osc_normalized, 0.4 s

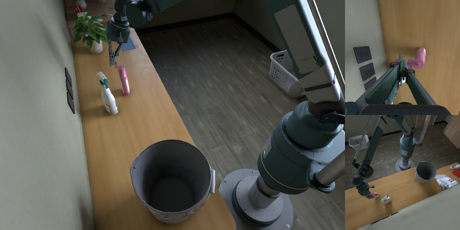R 1074 -30 996, 29 23 -93, -72 -59 -37, 0. Camera 346 758 1714, 27 -59 -76, -91 -41 0

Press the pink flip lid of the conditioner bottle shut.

[-0.092, -0.073, 0.016, 0.000, 0.000, 0.000, 1.00]
